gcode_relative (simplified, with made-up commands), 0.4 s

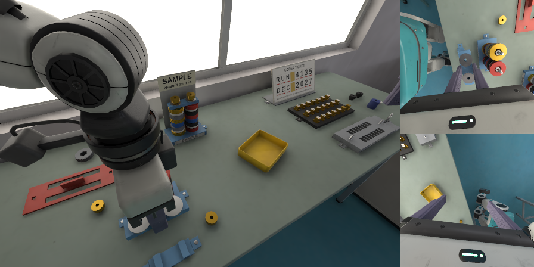R 328 -367 1172, 0 0 -100, -100 3 0, 128. L 296 60 1022, 1 0 -100, 92 39 1, 32. Base. Head -4 41. Camera 154 -7 1328, 75 -6 -66, -8 -100 0

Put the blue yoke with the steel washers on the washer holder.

T2 G91 G1 X-17.2 Y-7.2 Z-79.1 A0.0 B0.0 C0.0 S21.7
